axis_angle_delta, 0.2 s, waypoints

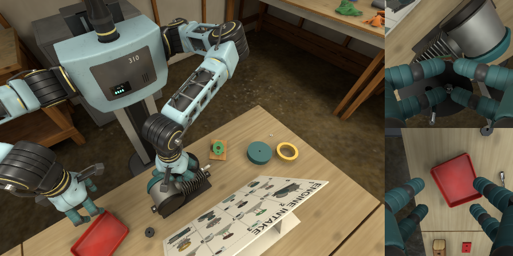R 411 -264 216, 0 0 -100, 100 0 0, 54, tips 18 -35 131, 19 35 131, -19 34 131, -19 -35 131. L 459 -28 180, -1 0 -100, -65 -76 0, 7, tips 19 12 109, 19 -11 109, -19 -10 109, -19 10 109. Base. Camera 706 -87 723, -54 28 -79, 54 84 -7

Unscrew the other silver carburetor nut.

right position: 0.0 0.0 0.0; gripper: 5.4; thumb: 0.0 0.0 0.0; index: 0.0 0.0 0.0; middle: 0.0 0.0 0.0; ring: 0.0 0.0 0.0
left position: -1.0 -0.6 -0.1; rotation: 0.00 0.00 -1.00 36.6; gripper: 0.9; thumb: 0.0 0.1 0.0; index: 0.0 -0.1 0.0; middle: 0.0 -0.2 0.0; ring: 0.0 0.2 0.0
base: 0.0 0.0 0.0
